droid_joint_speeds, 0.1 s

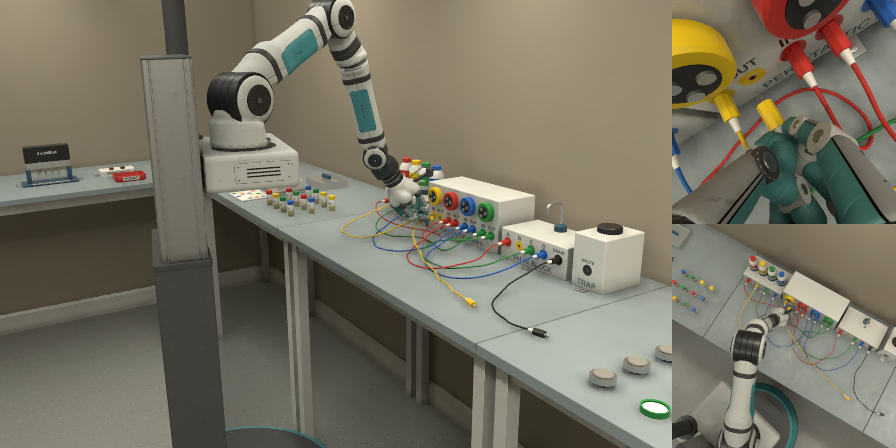R joints -34 55 106 56 -21 138, 612 277 55, 59 3 -81, -78 -27 -57, 17, tips 0 30 96, 10 -2 149, -1 -7 133, 7 -11 113, -9 -2 148. Torso joints 767. Base. Camera -125 -1477 578, 25 93 -27, 96 -27 -3

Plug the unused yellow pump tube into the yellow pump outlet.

[-0.02, 0.04, -0.03, -0.03, -0.10, 0.12, 0.88, 0.000, 0.000, 0.000, 0.000, 0.000, 0.000, 0.000, 0.000, 0.000, 0.000, 0.000, 0.000, 0.000, 0.000, 0.000, 0.000, 0.000, 0.000, 0.00]
